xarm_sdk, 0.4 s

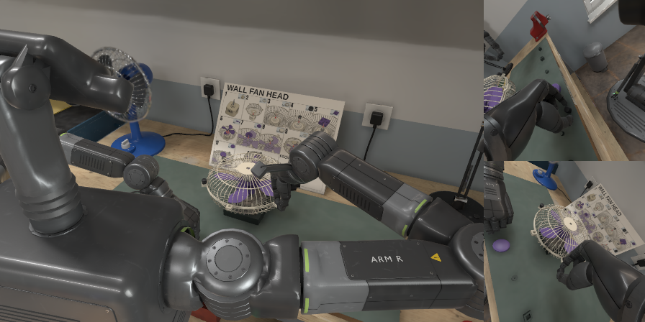R 355 -261 171, -1 0 -100, 89 46 -1, 1, tips 16 36 124, 16 60 126, 7 45 63, -10 43 56, -22 42 51. L 301 -25 35, 0 0 -100, 21 98 0, 12, tips 15 -28 124, 15 -66 126, 6 -43 74, -10 -40 66, -22 -39 60. Base. Camera -286 -301 714, 82 17 -55, 20 -98 -1
right.set_servo_cartesian([355.5, -261.5, 171.2, -179.4, -0.2, 117.4])
right.set_gripper_position(8)
right.move_thumb(15.8, 36.4, 124.2)
right.move_index(15.9, 59.7, 126.3)
right.move_middle(6.7, 45.0, 63.0)
right.move_ring(-9.9, 42.7, 55.6)
right.move_little(-21.9, 42.3, 50.9)
left.set_servo_cartesian([301.1, -24.8, 35.4, -180.0, 0.0, 167.7])
left.set_gripper_position(108)
left.move_thumb(14.9, -27.6, 124.4)
left.move_index(15.0, -66.5, 125.7)
left.move_middle(6.3, -43.0, 73.9)
left.move_ring(-9.9, -39.9, 65.7)
left.move_little(-21.7, -39.3, 59.6)
base.move(0.0, 0.0, 0.0)

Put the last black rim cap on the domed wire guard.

right.set_servo_cartesian([355.4, -261.5, 171.3, -179.5, -0.2, 117.3])
right.set_gripper_position(0)
right.move_thumb(16.7, 50.3, 119.3)
right.move_index(18.4, 44.1, 121.2)
right.move_middle(6.7, 44.4, 63.6)
right.move_ring(-10.0, 42.6, 55.7)
right.move_little(-21.6, 42.2, 50.9)
left.set_servo_cartesian([300.9, -25.1, 34.9, -180.0, 0.0, 167.8])
left.set_gripper_position(40)
left.move_thumb(14.9, -32.6, 124.4)
left.move_index(15.0, -60.1, 125.6)
left.move_middle(6.3, -43.2, 74.2)
left.move_ring(-9.9, -39.8, 65.4)
left.move_little(-21.5, -39.4, 59.6)
base.move(0.0, 0.1, 0.0)
